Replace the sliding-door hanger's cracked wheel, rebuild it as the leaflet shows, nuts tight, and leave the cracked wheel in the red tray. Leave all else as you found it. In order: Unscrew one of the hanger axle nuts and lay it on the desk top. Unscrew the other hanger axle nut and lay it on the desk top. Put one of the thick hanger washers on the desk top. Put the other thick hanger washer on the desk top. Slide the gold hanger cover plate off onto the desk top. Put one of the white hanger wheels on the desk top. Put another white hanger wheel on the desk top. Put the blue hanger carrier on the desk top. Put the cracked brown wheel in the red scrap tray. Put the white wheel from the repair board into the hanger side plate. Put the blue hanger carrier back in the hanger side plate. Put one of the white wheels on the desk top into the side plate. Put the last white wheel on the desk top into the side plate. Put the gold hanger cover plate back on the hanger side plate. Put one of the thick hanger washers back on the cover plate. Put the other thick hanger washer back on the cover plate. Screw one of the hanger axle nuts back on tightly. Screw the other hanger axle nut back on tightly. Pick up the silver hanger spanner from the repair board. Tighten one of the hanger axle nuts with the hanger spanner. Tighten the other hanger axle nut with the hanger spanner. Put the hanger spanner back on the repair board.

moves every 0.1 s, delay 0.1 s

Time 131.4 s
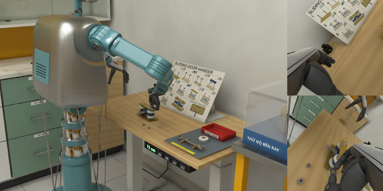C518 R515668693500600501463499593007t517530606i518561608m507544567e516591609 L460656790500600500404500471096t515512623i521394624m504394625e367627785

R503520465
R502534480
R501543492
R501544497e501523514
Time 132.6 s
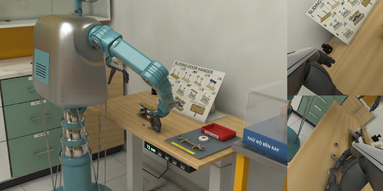C518 R516692680500600501463500593007t517530607i519561608m506544567e512597608 L460656790500600500404500471096t515512623i521394624m504394625e367627785

Rt501500500i500499500m500500499
Rt500499500i500501500
Rt500498500i500502500
Rt500497500i500503500
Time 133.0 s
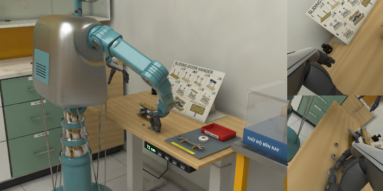C518 R516692680500600500463500593008t518530607i518561608m506544566e512597608 L460656790500600500404500471096t515512623i521394624m504394625e367627785

Rt500494501i499507500m500500503
Rt500494500i499508500m500499505
Ri499506500m500500506
Rt499499499i499503500m500500505
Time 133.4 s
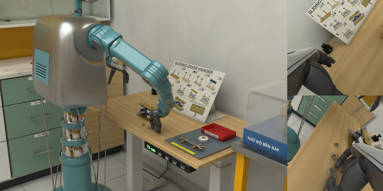C518 R516692680500600500463500593018t517524607i518569608m506543570e512597608 L460656790500600500404500471096t515512623i521394624m504394625e367627785

hold
R503492500500502500500
R507478499500505500500
R517470498500511500500
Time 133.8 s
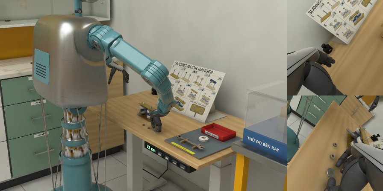C518 R517690680500600500465500594019t517523606i517570608m506544574e513596607 L460656790500600500404500471096t515512623i521394624m504394625e367627785

R528471496500519501500
R536473495500525501500
R538475495500527500500
R539475495500526500500
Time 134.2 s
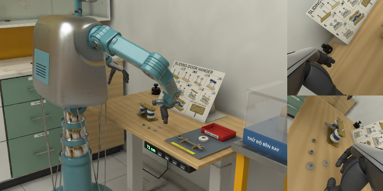C518 R529677678500600500493500600019t517523606i517570608m506544574e513587602 L460656790500600500404500471096t515512623i521394624m504394625e367627785

R538475495500526500500
R539474495500527500500
R539474495500527500500
R539475495500527500500
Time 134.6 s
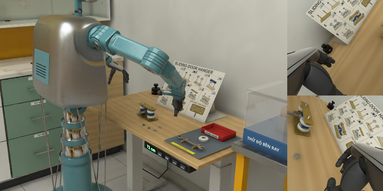C518 R546666676500600500532500595019t517523606i517570608m506544574e512580599 L460656790500600500404500471096t515512623i521394624m504394625e367627785

R539475495500527500500
R530480496500521500500
R515490498500511500500
hold
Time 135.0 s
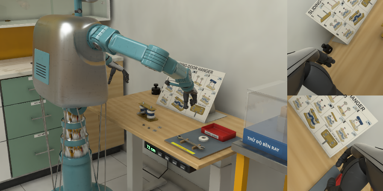C518 R560657675499600500561500579019t517523606i517570608m506544574e513578599 L460656790500600500404500471096t515512623i521394624m504394625e367627785

hold
hold
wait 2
Li499500500m500507500
Li497500500m500533494
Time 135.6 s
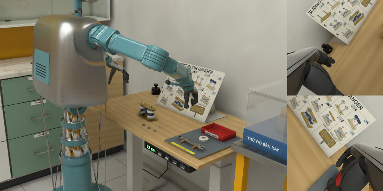C518 R560657675500600500562500579019t517523606i517570608m506544574e513578599 L460656790500600500404500471096t515512623i521394624m504394625e367627785

Li495500500m501556473
Li495500500m502551457
Lm503529460
hold
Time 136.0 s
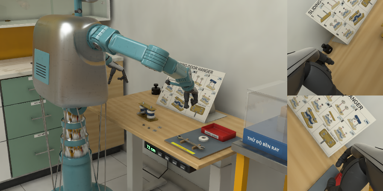C518 R560657675500600500562500579019t517523606i517570608m506544574e513578599 L460656790500600500404500471073t515512623i516395624m506452592e367627785

Lm500503491
Lm500500494
hold
hold
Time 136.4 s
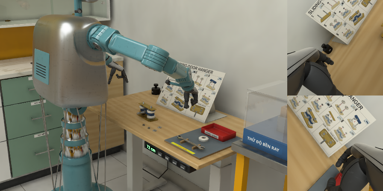C518 R560657675500600500562500579019t517523606i517570608m506544574e513578599 L460656790500600500404500471072t515512623i515395624m506457576e367627785

L513504483500498500500t500497501i500509502
L525507466500496500500t500491502i500514502
L531508458500495500500t500489501i500516497
L531509458500495500500t500489500i500512493
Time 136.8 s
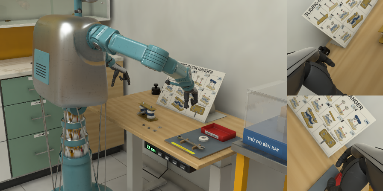C518 R560657675500600500562500579019t517523606i517570608m506544574e513578599 L467658781500600500406500467061t515507625i515406626m506456574e373631781

L530509459500495500500t500491498i500511486
L530508459500495500500t500491493i501511486
L530509458500495500500t500488485i500503492e533506477
L530509458500496499500t500489484i500503495e535499490
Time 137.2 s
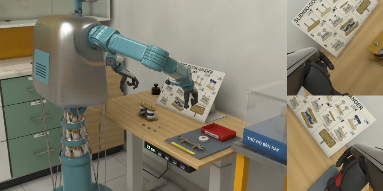C518 R560657675500600500562500579019t517523606i517570608m506544574e513578599 L480661764499600500408499460039t516493621i516422610m506456574e388637768

L530509460500496499500t500492490i499499499e535496491
L530509460500495500500t500495502i501507497m500500499e535497479
L530509459500495500500t500501500i500501499m500501500e533498470
L530508458500495500500t500495497i500504498e534494473
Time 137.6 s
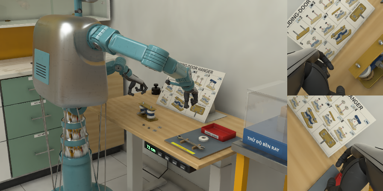C518 R560657675500600500562500579019t517523606i517570608m506544574e513578599 L493665746499600500411500454028t516483611i516425607m506456574e403637762

L530508459500495499500t501487493i501509497m500500497e537487483
R500500500 L528508462500496499500t500499497i500499500m500499500e537483490
L517505477m500500501e524488495
L506501492m500500502
